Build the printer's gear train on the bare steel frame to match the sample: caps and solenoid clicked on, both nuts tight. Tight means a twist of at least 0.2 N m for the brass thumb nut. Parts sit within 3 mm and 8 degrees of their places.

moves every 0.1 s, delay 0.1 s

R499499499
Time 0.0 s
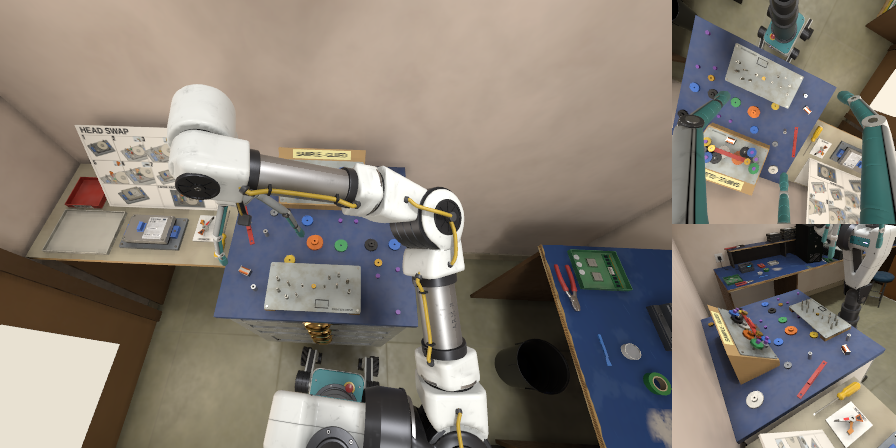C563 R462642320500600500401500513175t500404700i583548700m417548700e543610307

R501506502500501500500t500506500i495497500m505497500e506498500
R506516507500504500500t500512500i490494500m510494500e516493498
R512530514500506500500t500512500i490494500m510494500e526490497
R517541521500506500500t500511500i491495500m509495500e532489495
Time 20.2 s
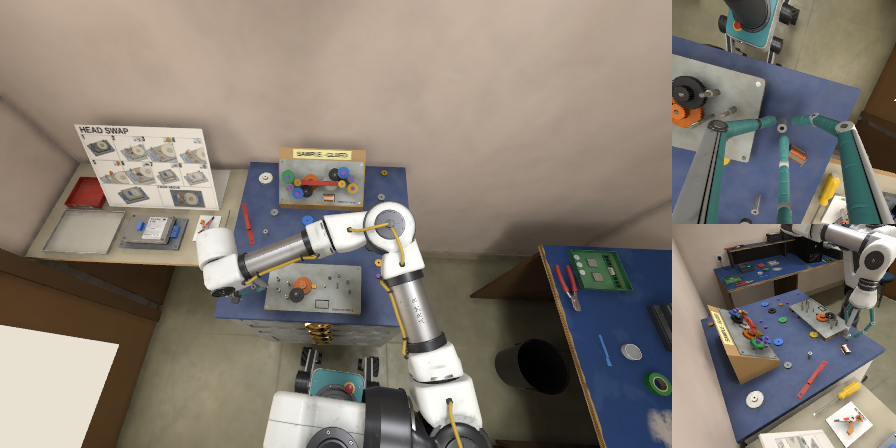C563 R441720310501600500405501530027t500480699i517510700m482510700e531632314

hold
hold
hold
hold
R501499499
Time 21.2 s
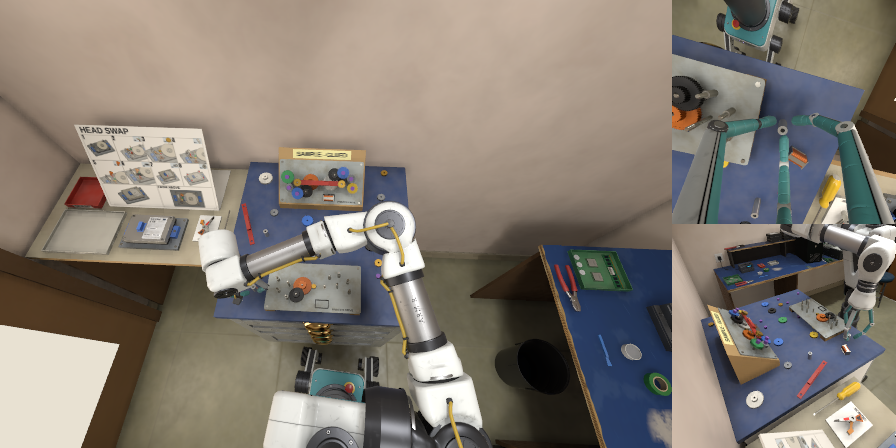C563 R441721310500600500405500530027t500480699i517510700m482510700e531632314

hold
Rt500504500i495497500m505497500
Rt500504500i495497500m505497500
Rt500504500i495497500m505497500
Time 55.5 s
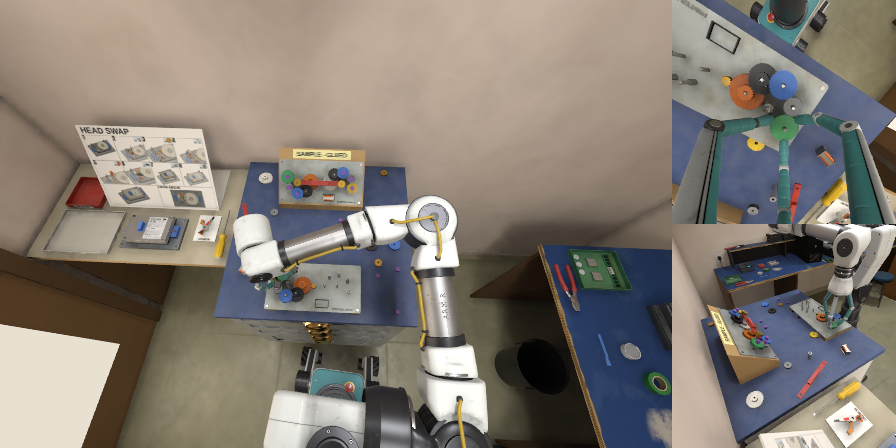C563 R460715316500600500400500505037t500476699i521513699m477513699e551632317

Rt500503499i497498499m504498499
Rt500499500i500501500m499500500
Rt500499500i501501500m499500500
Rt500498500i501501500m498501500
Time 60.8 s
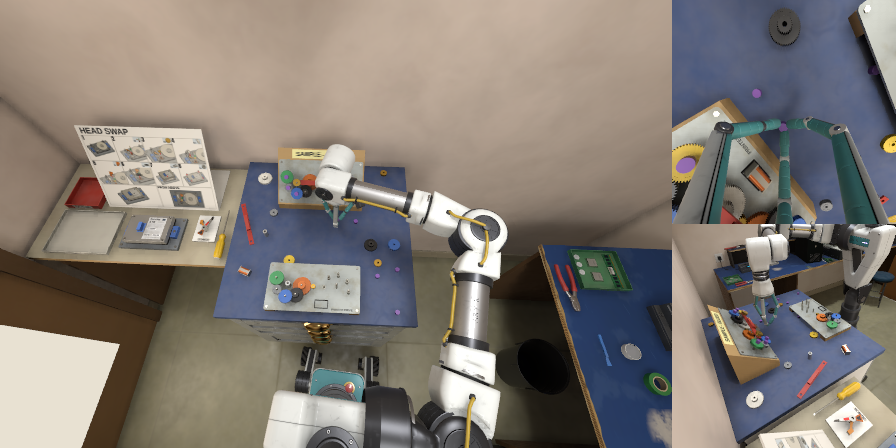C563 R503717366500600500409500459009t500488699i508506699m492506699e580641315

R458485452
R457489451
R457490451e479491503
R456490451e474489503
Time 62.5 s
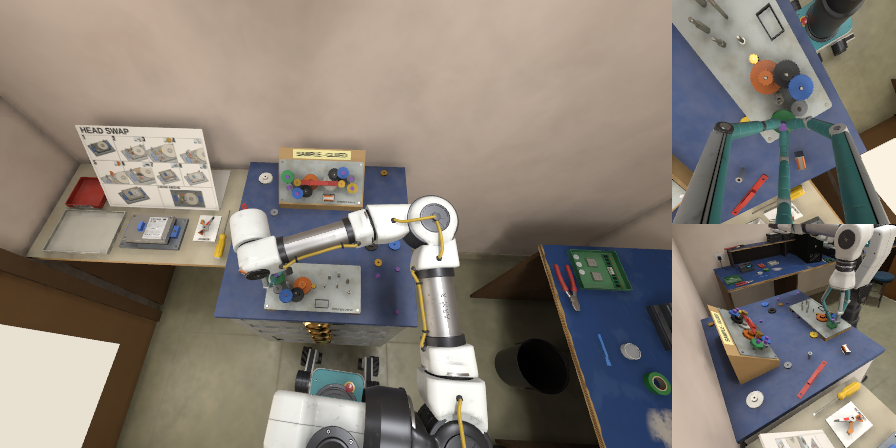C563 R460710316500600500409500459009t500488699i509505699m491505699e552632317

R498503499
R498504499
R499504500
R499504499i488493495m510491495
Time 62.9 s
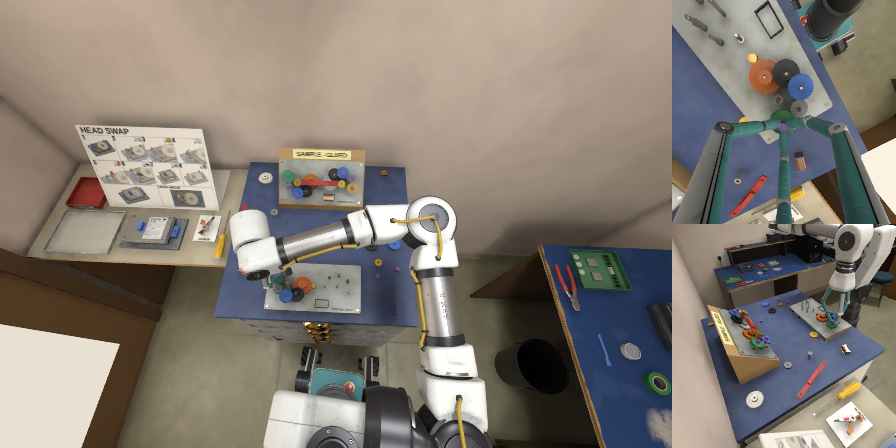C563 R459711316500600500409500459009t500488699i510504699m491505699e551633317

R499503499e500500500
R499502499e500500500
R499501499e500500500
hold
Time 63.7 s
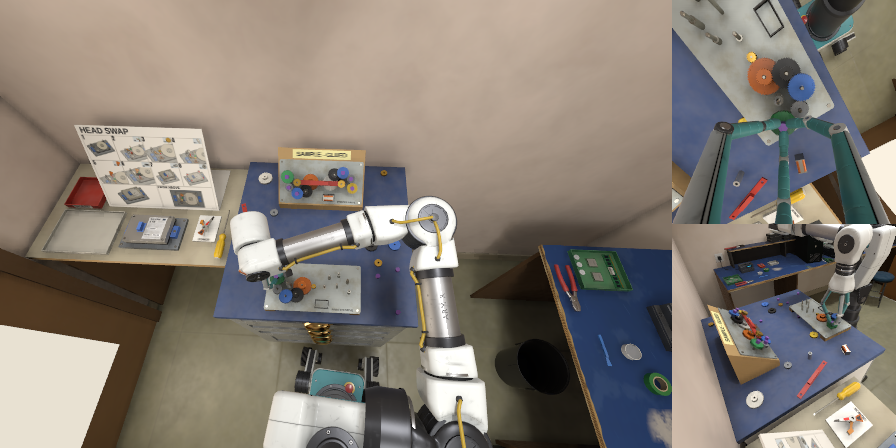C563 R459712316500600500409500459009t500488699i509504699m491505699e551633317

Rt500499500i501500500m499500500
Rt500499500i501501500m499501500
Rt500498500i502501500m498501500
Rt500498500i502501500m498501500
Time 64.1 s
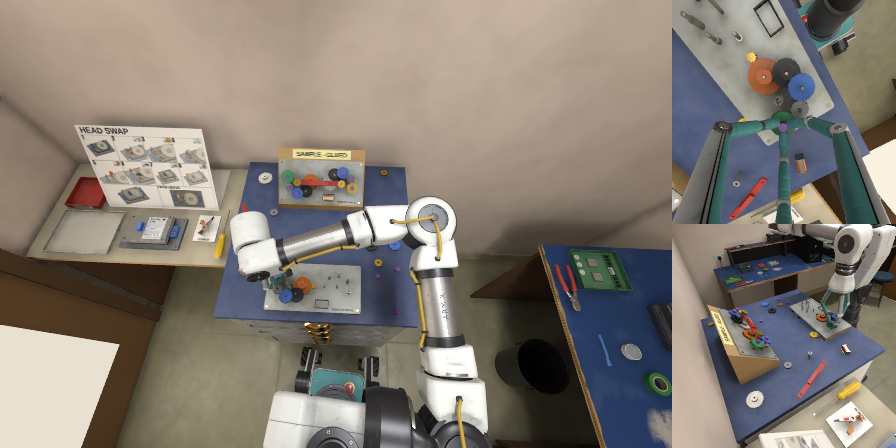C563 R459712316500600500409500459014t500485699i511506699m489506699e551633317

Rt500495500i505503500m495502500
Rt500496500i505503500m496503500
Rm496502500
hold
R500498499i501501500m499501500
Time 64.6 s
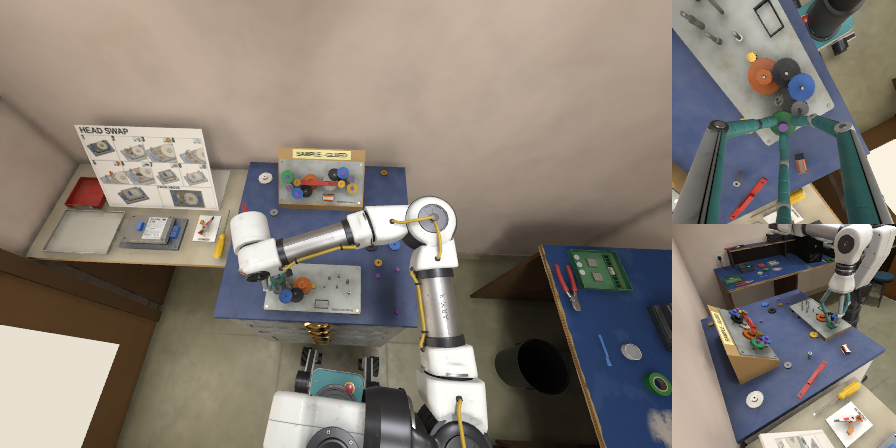C563 R459712316500600500409500459024t500481699i516509699m484509699e551633317

R505488499
R513477500500501500500
R531476501500502500500
R549484502500503499500e548491495
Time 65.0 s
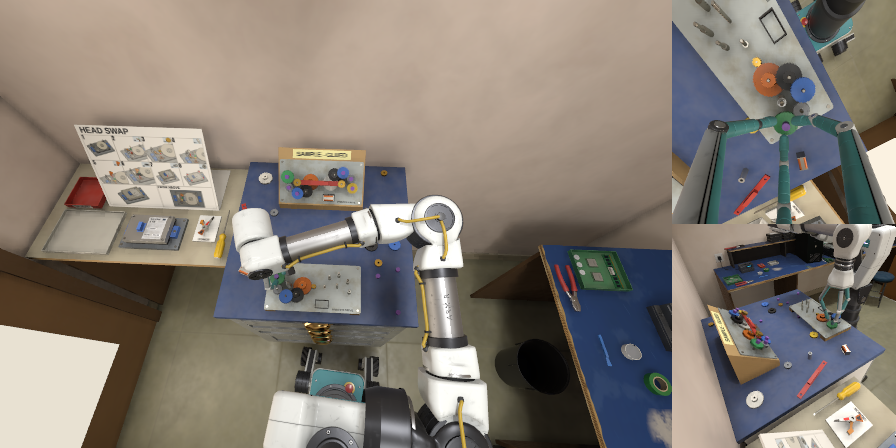C563 R464707316500600500408500460025t500481699i517510699m483510699e556630316

R562494503500503499500e560496493
R567500503500503500500e566501490
R567503503499503500500e566505487
R567504503499503499500
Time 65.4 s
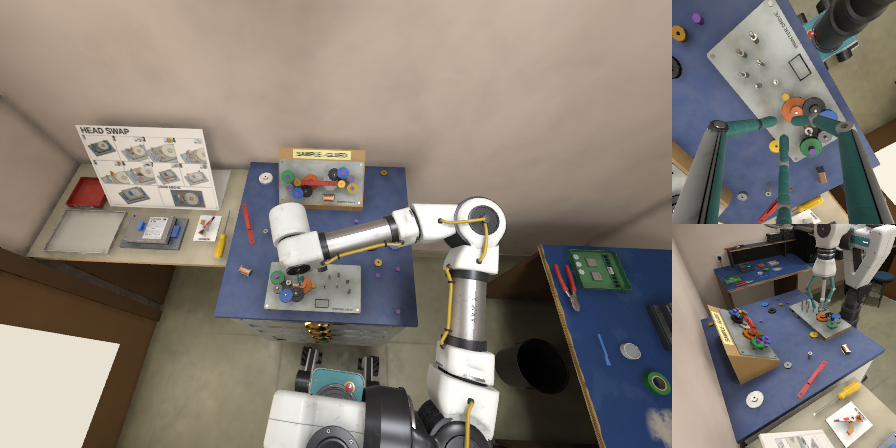C563 R487706318499600500407499464025t500481699i517510699m483510699e579630313

R566504503500503499500
R566504502500503499500
R566504503500504499500
R566504503e559508466
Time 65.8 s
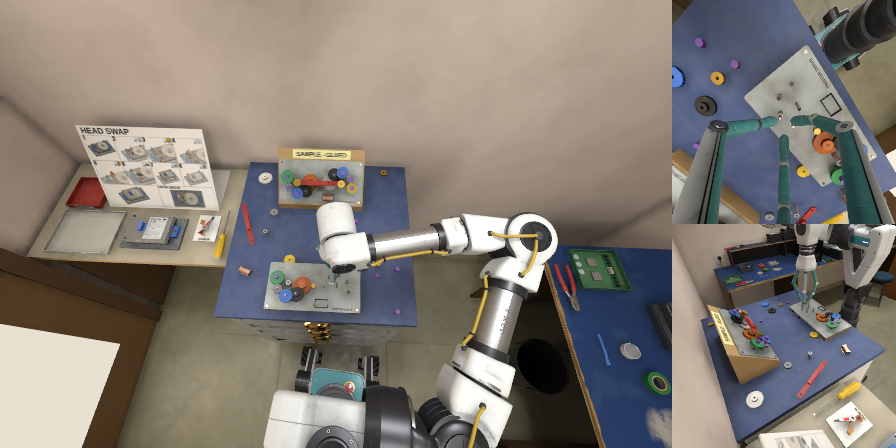C563 R510708320499600500405499467025t500481699i517510699m483510699e601633305

R565508503500503499500
R562513503500503499500
R551526502500504499500
R537537502
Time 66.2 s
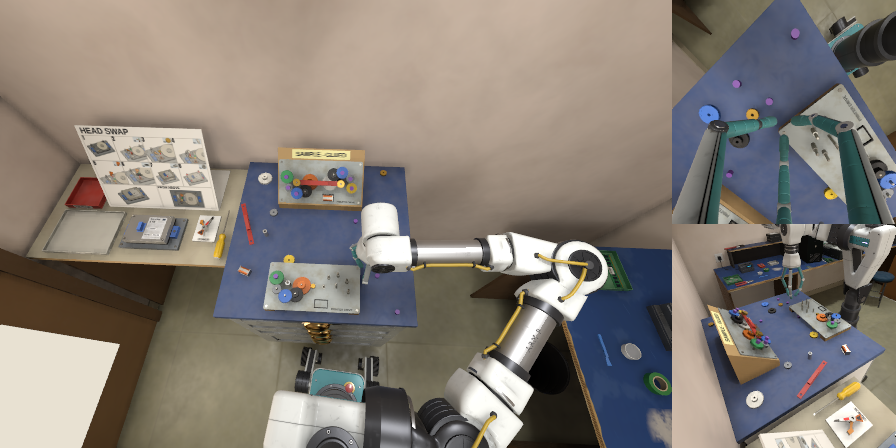C563 R532712321499600500404499471025t500481699i517510699m483510699e619638292

R519538500500502499500
R507531500
R500518499500501499500
hold
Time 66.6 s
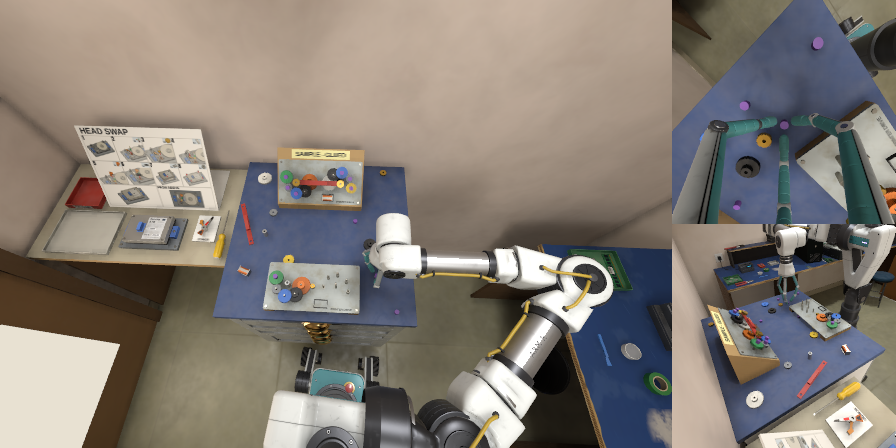C563 R537724321500600500404500473025t500481699i517510699m483510699e622646290

hold
hold
Rt500502500i498499500m502499500
Rt500504500i496498500m503498500
R498499500m503498500
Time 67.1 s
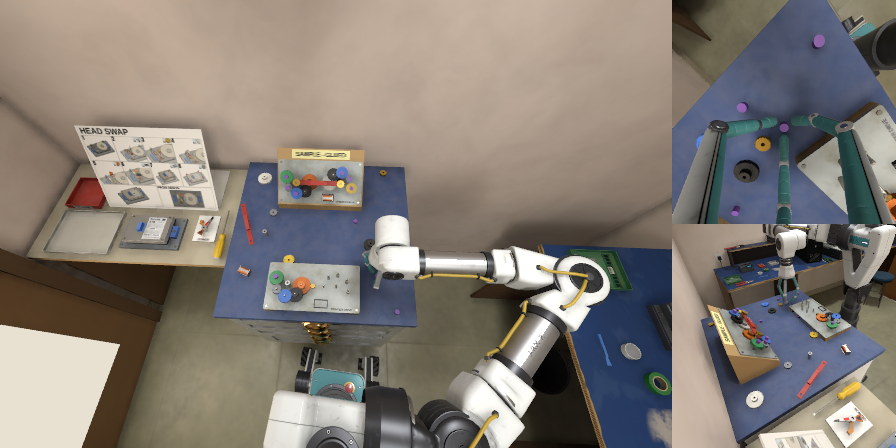C563 R537725321500600500404500474022t500483699i515509699m485509699e622646290

Rt500504500i496498500m503498500
Rt500504500i496498500m503498500
Rt500504500i496498500m503498500
Rt500504500i496498500m503498500
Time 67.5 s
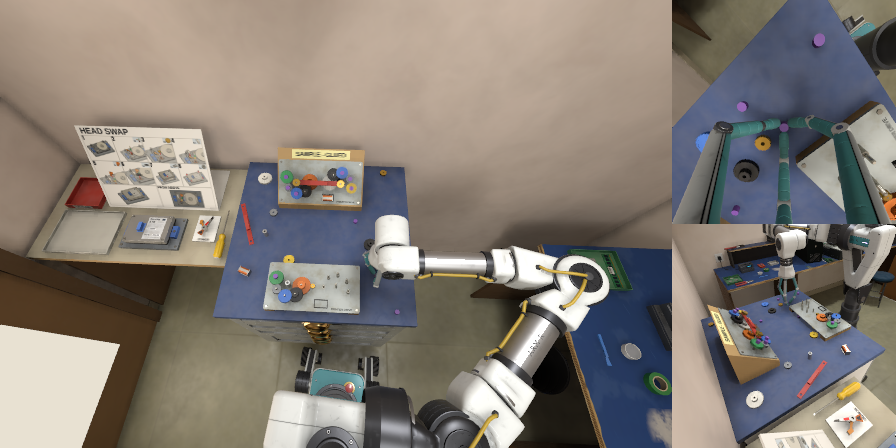C563 R537725321500600500404500473012t500488699i511506699m488507699e622646290

Rt500499500i501500500m504498500
Rt500503499i496497498m504498498
Rt500507497i490494496m509495496
Rt500510497i487493495m510494496
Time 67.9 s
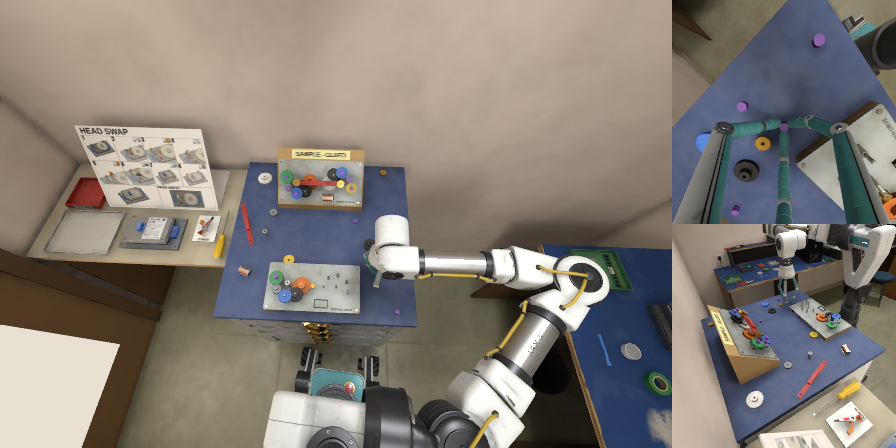C563 R537725321500600500404500473010t500489699i510505699m490506699e622646290

Rm510494496
hold
Rm511494495
Ri488493495m512494495
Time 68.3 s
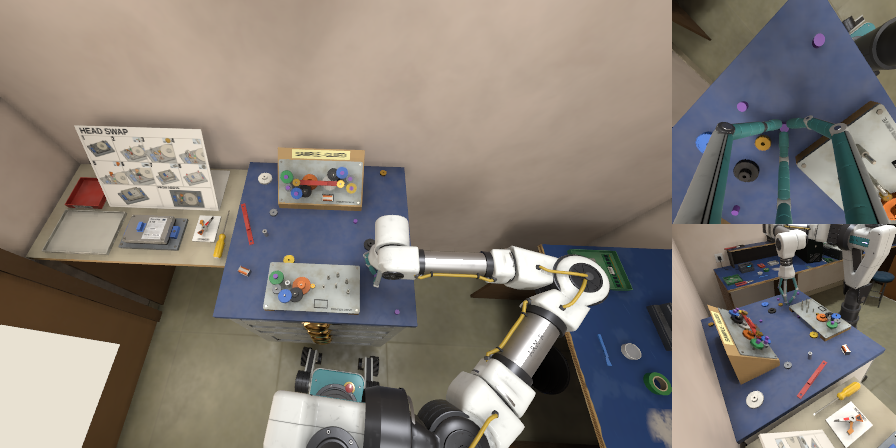C563 R537725321500600500404500473009t500490699i510506699m490506699e622646290

Rt500508497i487493495
hold
hold
Ri486493494m512493495
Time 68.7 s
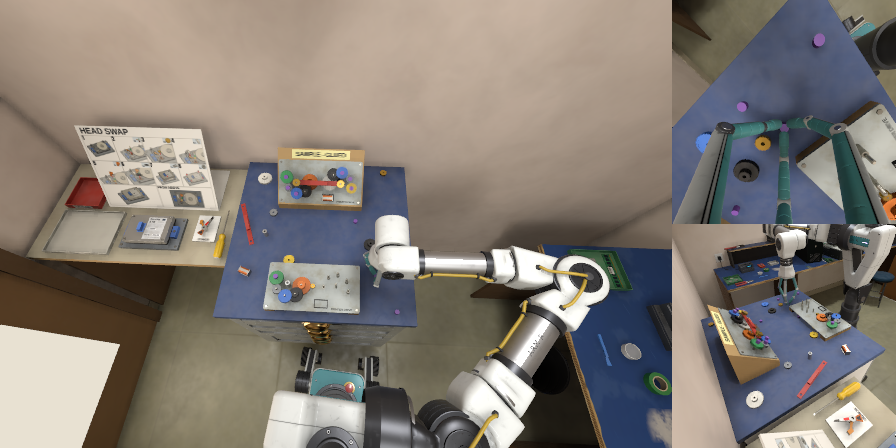C563 R537725321500600500404500474009t500490698i510506699m490506699e622646290

hold
R499497499
R498486499e502492497
R494473498e499482498
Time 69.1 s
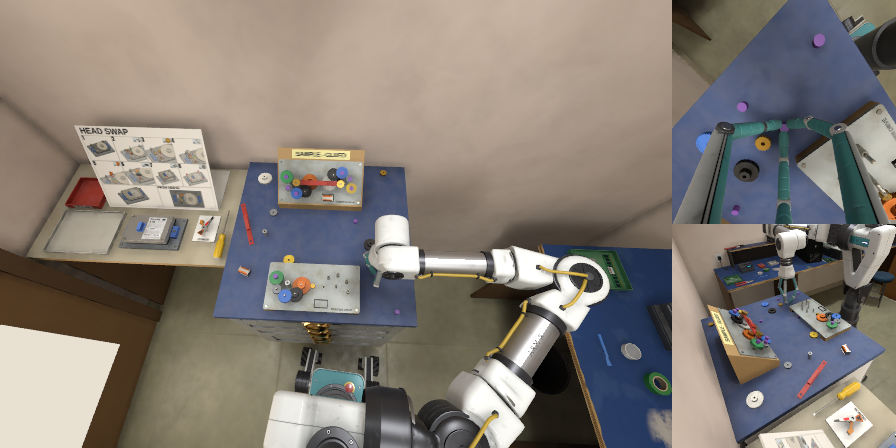C563 R537724321500600500404500474009t500490699i509506699m490505699e622645290

R482462496
R468458493500500500500
R453466491
R443477490
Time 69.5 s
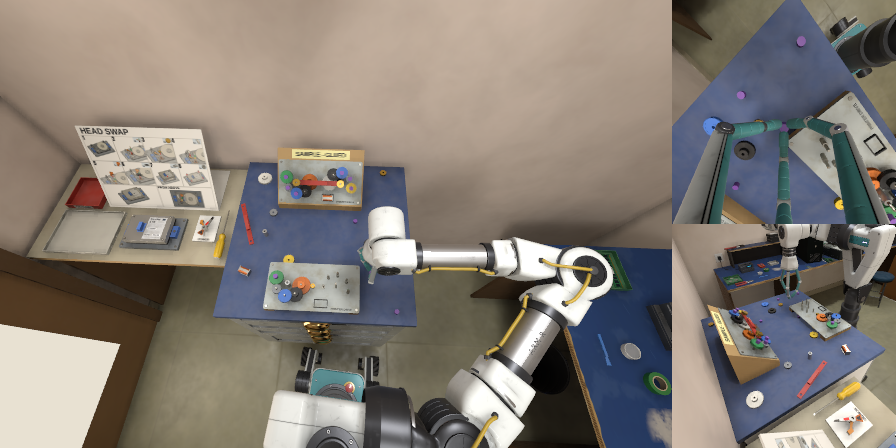C563 R528711320500600500404500474009t500490699i509506699m490505699e615636295

R437486489
R435490488
R436492488
R436493487
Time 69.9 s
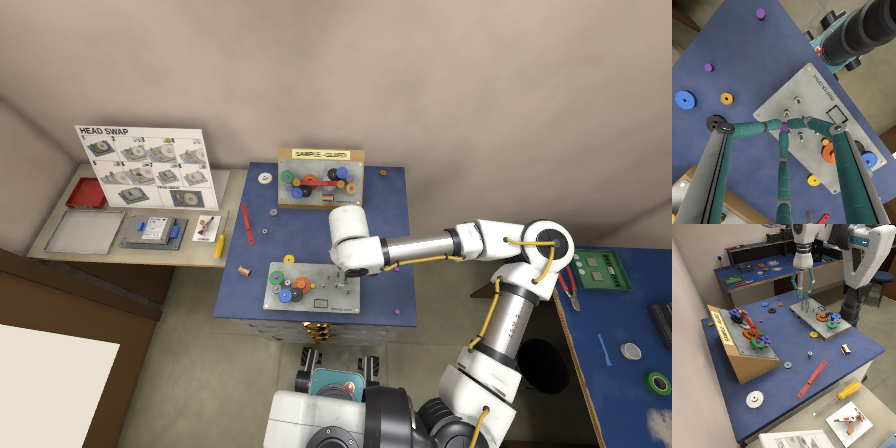C563 R506707316501600500404501474009t500490699i509506699m490505699e596632307

R436492488t500509497m513495495e445486519
R436492488e443484515
R436492488
R436493487
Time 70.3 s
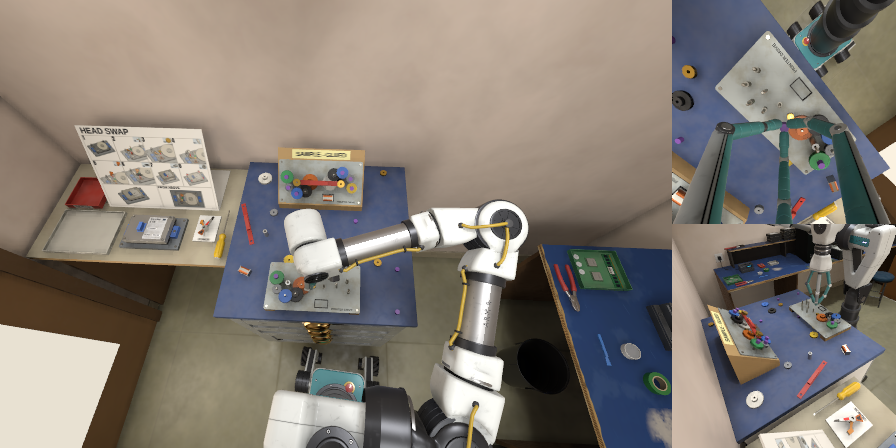C563 R484704312501600500404501474009t500490698i509506699m490506699e575626313

R437497488
R440503488
R454513491
R470520494
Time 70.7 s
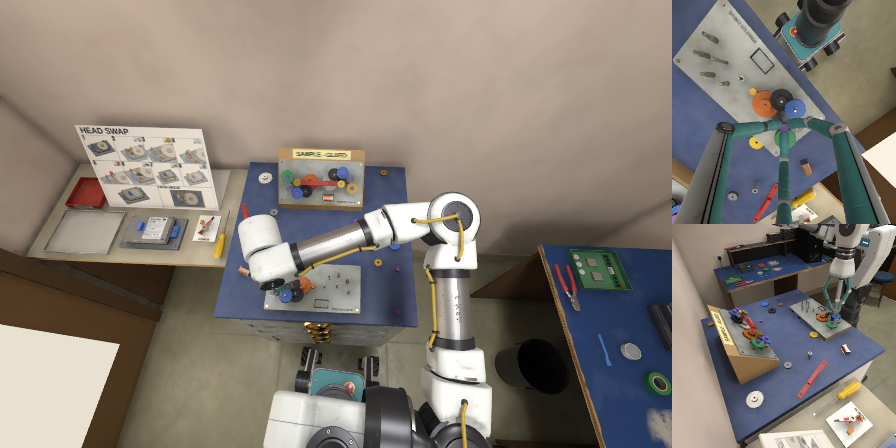C563 R464705308501600500404501473009t500490698i509506699m490506699e555626315

R487517497
hold
hold
R499499499
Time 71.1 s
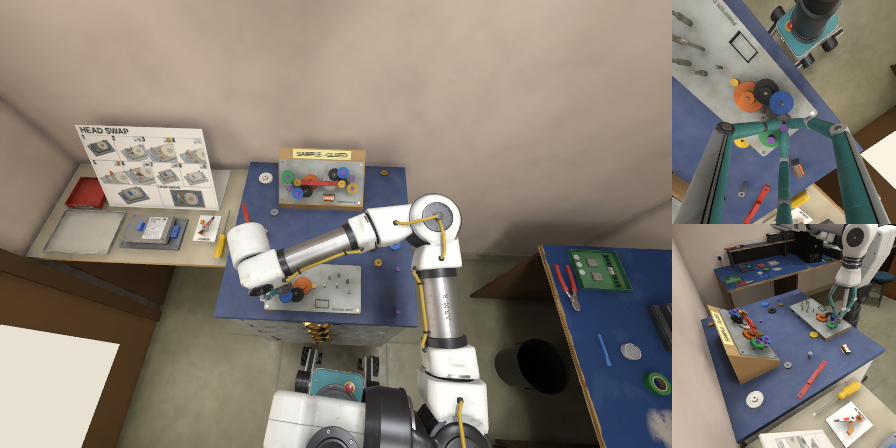C563 R461710307500600500404500474009t500490698i509506699m490506699e552629316

hold
hold
R500501499
R500502499
R500503499
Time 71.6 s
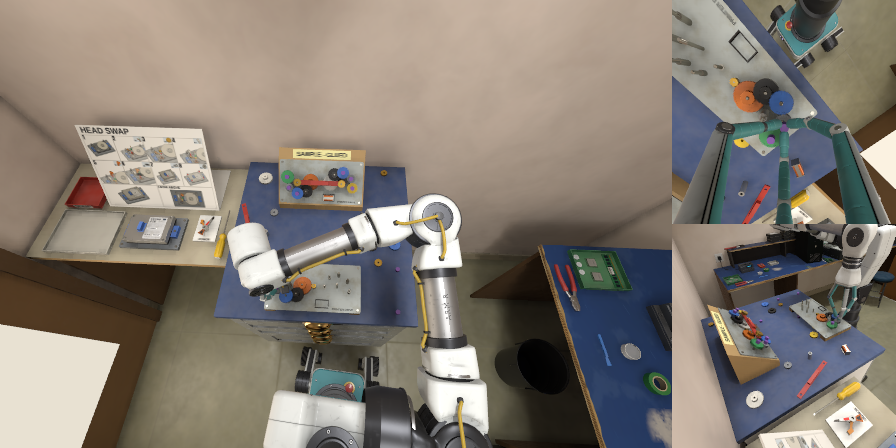C563 R461710308500600500404500474009t500490698i509506699m490506699e552629316

R500504499
R500504499
R499504499
R499503499
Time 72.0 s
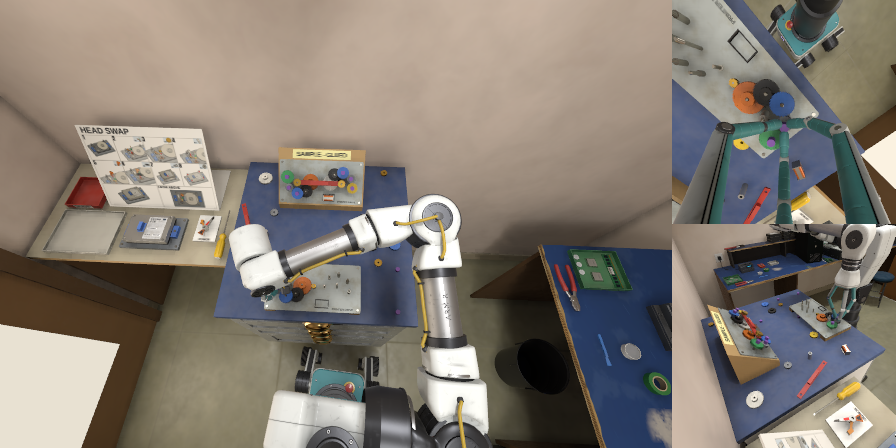C563 R461711308500600500404500474009t500490698i509506699m490506699e552630316

R499503499
hold
hold
hold
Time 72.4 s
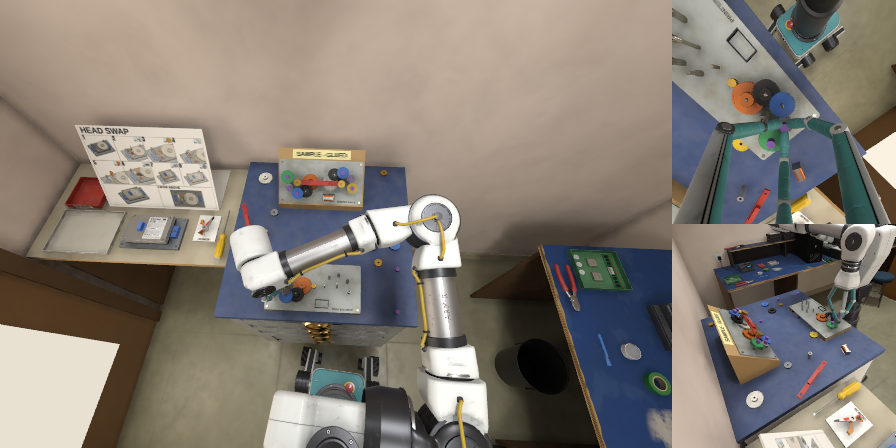C563 R461712308500600500404500474009t500490698i509506699m490506699e552630317

Rt500506498i490495496m510495496
Rt500502499i496498499m503498499
Rt500499500i501500500m499500500
Rt500499500i501501500m499501500
Rt500498500i502501500m499501500
Rt500498500m499501500
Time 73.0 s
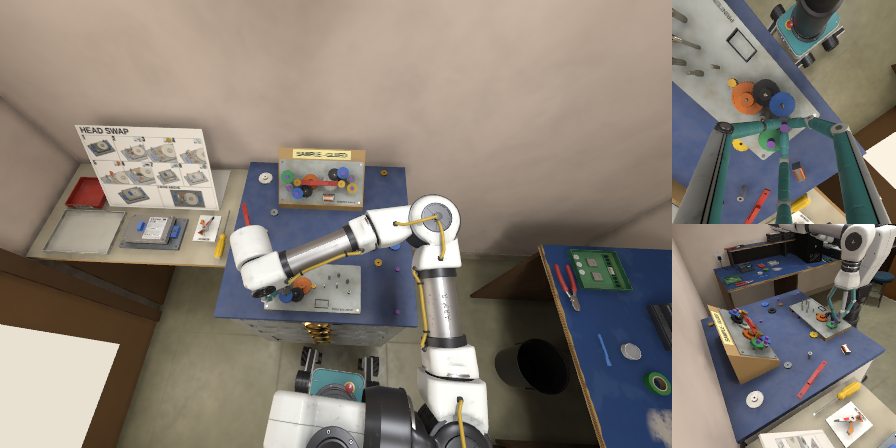C563 R461712308500600500404500474013t500488699i511507699m488507699e552630317

Rm499501500
Rt500498500i501501500
R499498499i502501500m499500500
R499492499t500498500e500493498
R499485499t500498500
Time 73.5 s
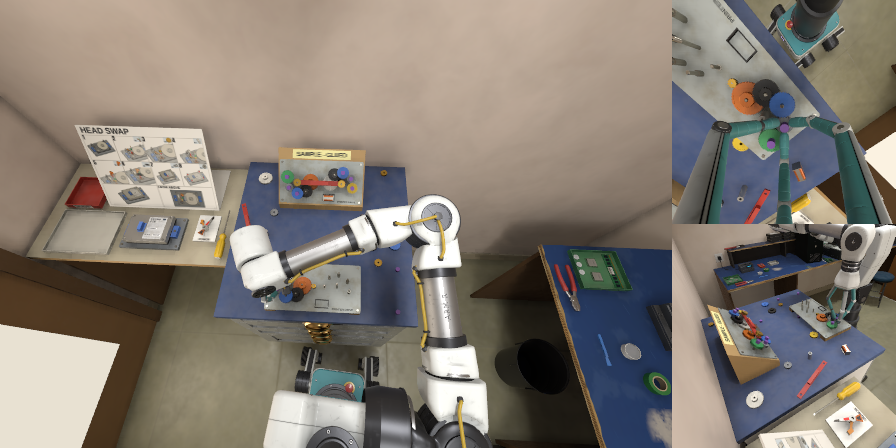C563 R461712307500600500404500474017t500485699i513508699m487508699e552630316

R498486499t500499501m499500500
Rt500499501
R499498499
hold
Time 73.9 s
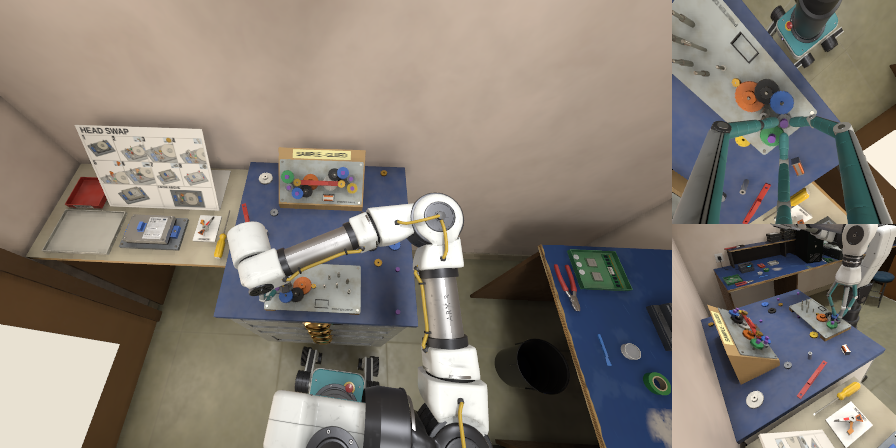C563 R461708308500600500404500474019t500484700i514508699m486508699e552628316

hold
R503489500500501500500t500497500i503501500m497502500
R510479501
R528478505500502500500
R545486508500503500500i501501500
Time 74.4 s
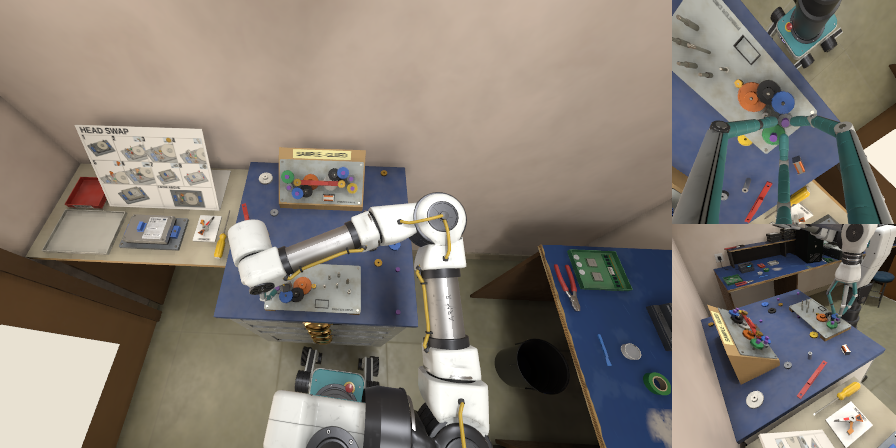C563 R464704308500600500403500474025t500481700i516509699m484509699e557625315

R557497511500504500500
R561503512500504500500e560505492
R561506512500504499500e562505488
R560507511500503499500
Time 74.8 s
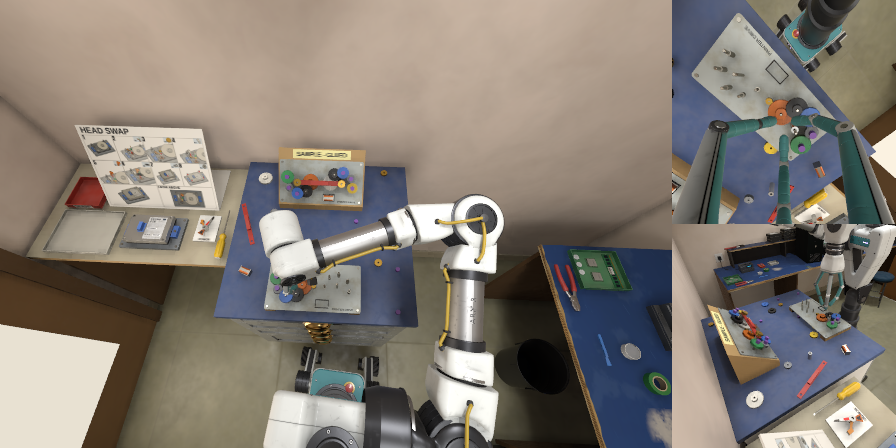C563 R483703312499600500402499479026t500481700i517510699m483510699e578626312

R560508511500503499500
R560508511500503499500
R560507511500504499500
R560507511500504499500e555511472
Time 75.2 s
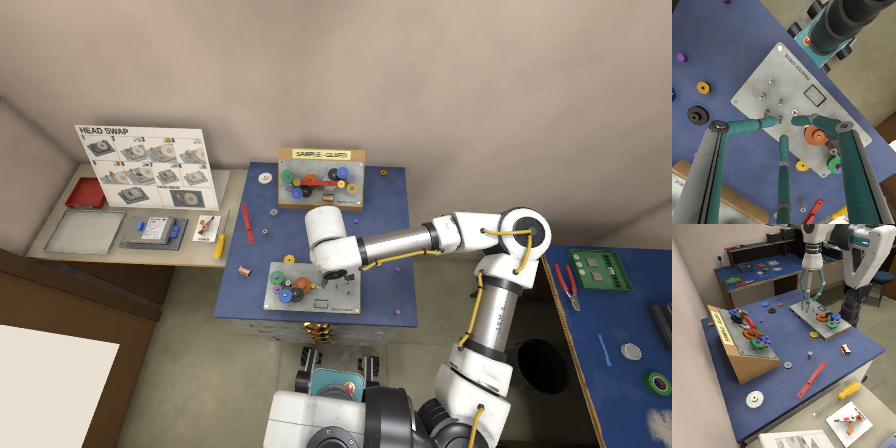C563 R504706316499600500402499483026t500481700i517510699m483510699e598631305

R559507512500504499500e552511470
R559507511500503499500e550511468
R559507511500503499500e547514465
R560508511500503499500e545515463
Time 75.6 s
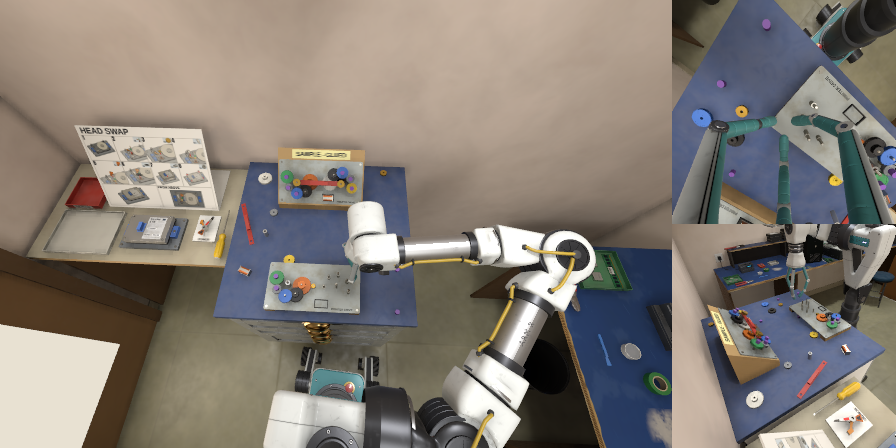C563 R526709321499600500401499487026t500481700i517510699m483510699e616635294

R560510512500504499500e542516462
R557514511500504499500
R548522509500504499500
R536530507501503499500
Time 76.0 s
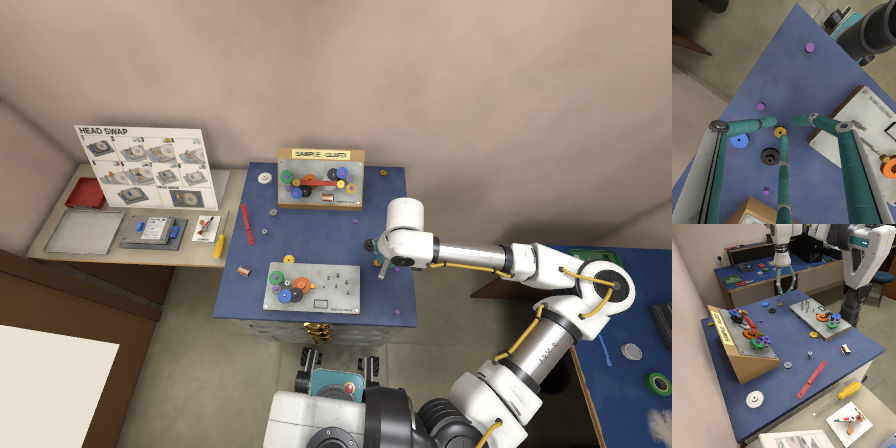C563 R546713325500600500400500491026t500481700i517510699m483510699e629640281

R520531504501502499500
R508527501
R500516499
R498507499
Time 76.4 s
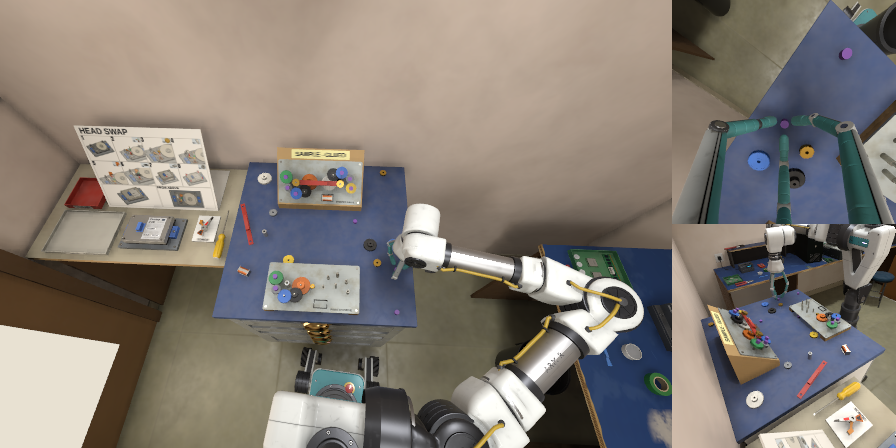C563 R554723326500600500400500494026t500481700i517510699m483510699e631646278

R498501499500501500500
hold
hold
R498499499t500503500i498499500m502499500
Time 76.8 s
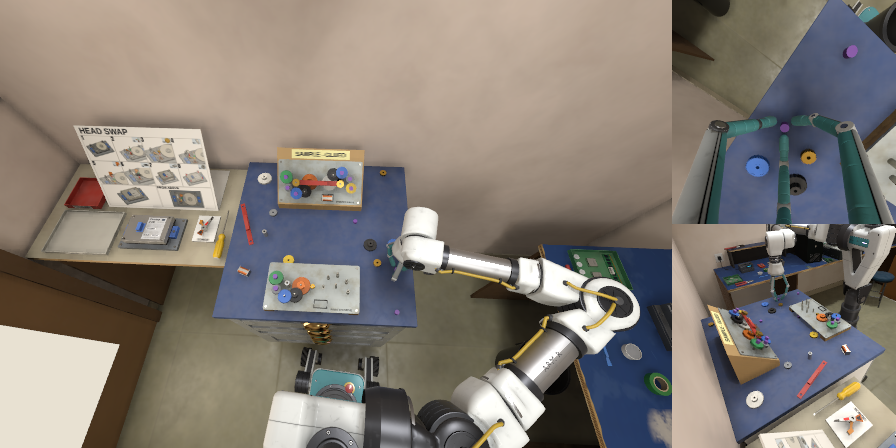C563 R554724326500600500400500495026t500481700i517510699m483510699e631647279

R497499500t500505500i496498500m503498500
Rt500505500m503498500
Rt500505500i496498500m503498500
Rt500505500i496498500m503498500
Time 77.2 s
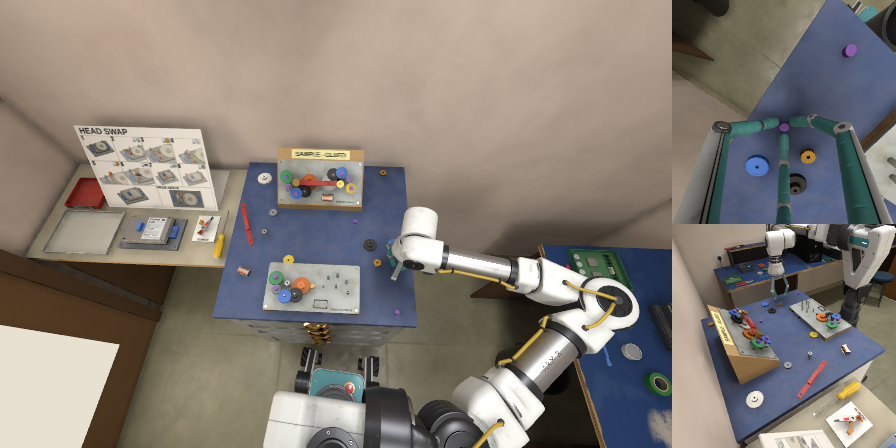C563 R553724326500600500400500495018t500486700i513508699m486508699e631647279

Rt500505500i496498500m503498500
Rt500505500i496497500m503498500
Rt500500499i500499500m504498501
R499499499t500503498i497497498m503499499
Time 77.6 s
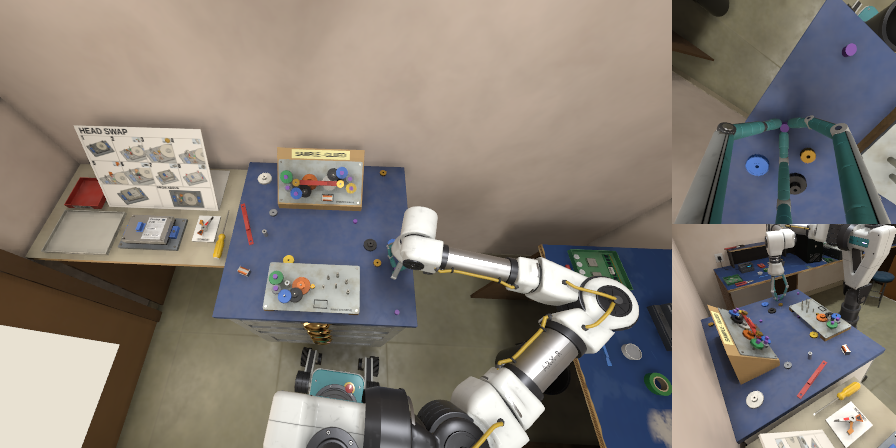C563 R553724327500600500400500495011t500490700i511507700m488506699e631646279

Rt500507497i491494496m508496496
Rt500512496i486492494m512493494
R498497499i485492494m513493494
R497486499m512493495
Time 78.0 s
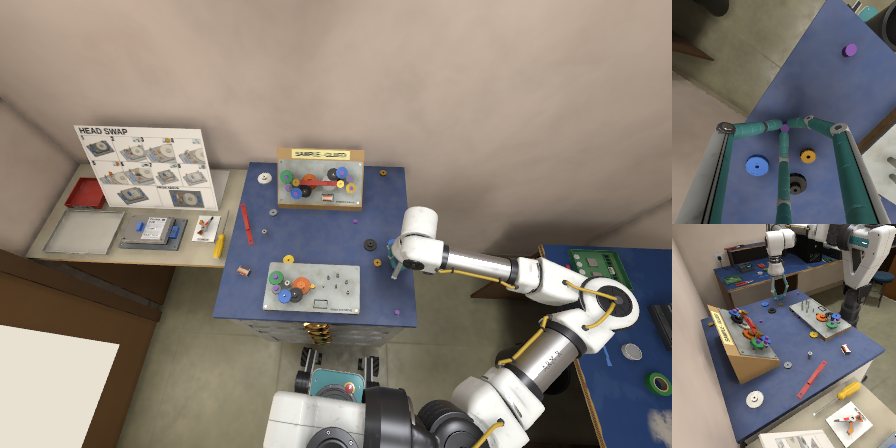C563 R553724326500600500400500495009t500491699i510506699m490506699e631646279

R493473498e499486499
R481463494e492478506
R466460490m513493495
R451468486
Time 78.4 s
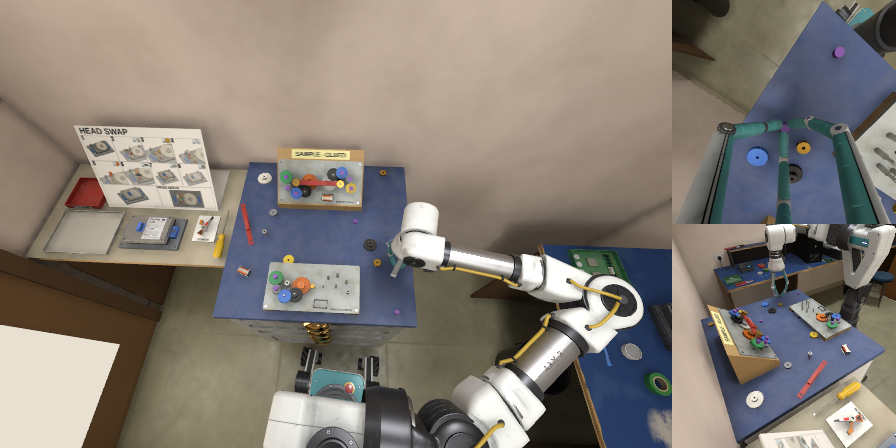C563 R549716326500600500400500495008t500491699i510506699m490505699e628640282

R443478484
R439487482
R437490482e459483533
R436491482
